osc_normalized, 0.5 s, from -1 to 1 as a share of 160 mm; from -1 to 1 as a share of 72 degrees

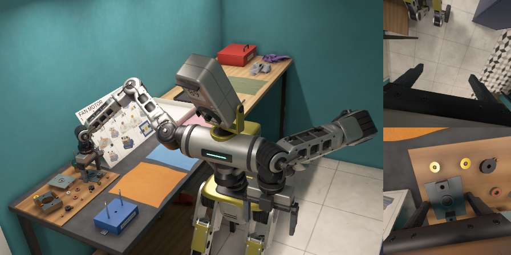R 121 -618 20, 0 0 -100, 99 11 0, 91. L 364 270 265, 0 0 -100, 0 100 0, 110. Base. Camera 1102 480 970, -76 -44 -47, -47 88 -7

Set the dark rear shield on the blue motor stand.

[0.000, 0.003, 0.002, 0.000, 0.000, 0.000, -0.53, 0.000, 0.000, 0.000, 0.000, 0.000, 0.000, -1.00, 0.000, 0.000, 0.000]
